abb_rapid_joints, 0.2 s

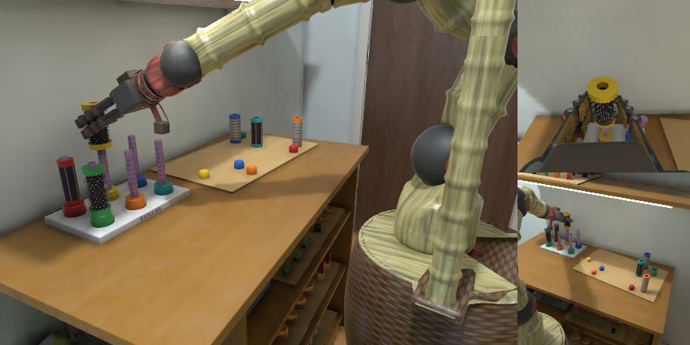R joints -36 -20 67 70 -81 22 92, 680 349 199, 86 17 -47, 20 -98 1, 48. Torso joints 19. Camera -102 790 390, 57 -74 -36, -80 -60 -1
MoveAbsJ [-36.2,-19.6,66.7,69.7,-81.0,22.0,92.2], vmax, fine, tool0;
g_MoveTo 47.9;
Set_torso [18.8];

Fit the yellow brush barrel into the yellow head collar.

MoveAbsJ [-36.2,-20.4,70.6,67.7,-83.8,21.9,95.2], vmax, fine, tool0;
g_MoveTo 36.9;
